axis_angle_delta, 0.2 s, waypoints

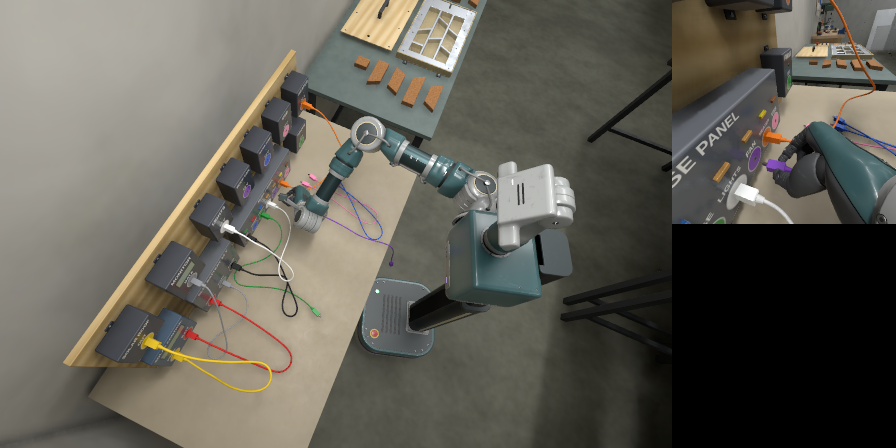R 616 -243 84, 61 -18 -77, -29 -96 -1, 1, tips 15 36 124, 16 59 125, 7 45 62, -10 43 56, -22 42 51. Base. Camera 460 327 1211, -3 -40 -91, -99 -12 9

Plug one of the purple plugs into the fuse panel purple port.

position: 0.0 0.0 0.0; rotation: 0.02 0.34 -0.94 0.6; gripper: 0.0; thumb: 0.2 1.4 -0.5; index: 0.2 -1.5 -0.5; middle: 0.0 0.0 0.1; ring: 0.1 0.0 0.0; little: 0.0 0.0 0.0
base: 0.0 0.0 0.0
